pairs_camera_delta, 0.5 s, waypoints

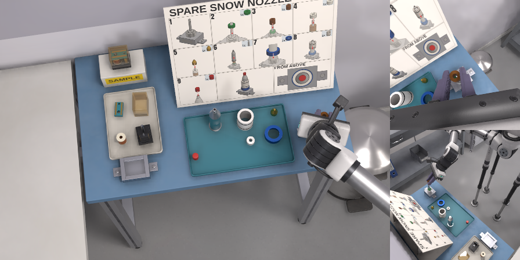R 314 -34 1582, 20 -34 92, 97 23 -12, 19. Camera 2465, -4 -35 -94

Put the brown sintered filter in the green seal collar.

position x=+2 y=-5 z=+9 grip=-6
